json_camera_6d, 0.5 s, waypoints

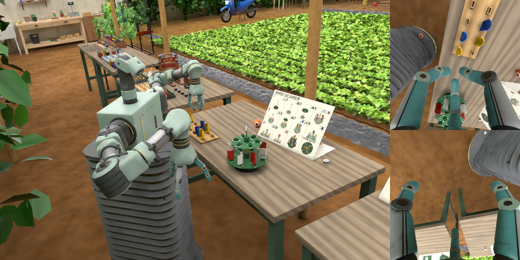R -31 186 1187, 10 90 42, 30 -42 85, 142, tips 0 -82 147, 71 41 147, -71 41 147. L 16 -132 1956, 9 89 44, 29 -45 85, 20, tips 0 18 146, 15 -9 146, -16 -9 147. Base. Camera 942, -9 -90 -42
{"right": {"position": [-0.031, 0.186, 1.187], "rotation": [-0.949, -0.044, 0.313, 0.301, -0.425, 0.854], "gripper": 0.142, "thumb": [0.000, -0.082, 0.147], "index": [0.071, 0.041, 0.147], "middle": [-0.071, 0.041, 0.147]}, "left": {"position": [0.016, -0.132, 1.956], "rotation": [-0.952, -0.053, 0.302, 0.293, -0.446, 0.845], "gripper": 0.020, "thumb": [0.000, 0.018, 0.146], "index": [0.015, -0.009, 0.146], "middle": [-0.016, -0.009, 0.147]}, "base": [0.000, 0.000, 0.000]}

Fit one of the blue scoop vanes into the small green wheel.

{"right": {"position": [-0.031, 0.186, 1.187], "rotation": [-0.949, -0.044, 0.312, 0.301, -0.424, 0.854], "gripper": 0.142, "thumb": [0.000, -0.082, 0.147], "index": [0.071, 0.041, 0.147], "middle": [-0.071, 0.041, 0.147]}, "left": {"position": [-0.059, -0.152, 2.160], "rotation": [-0.933, -0.077, 0.353, 0.350, -0.432, 0.831], "gripper": 0.020, "thumb": [0.000, 0.018, 0.146], "index": [0.015, -0.009, 0.146], "middle": [-0.015, -0.009, 0.147]}, "base": [0.000, 0.000, 0.000]}
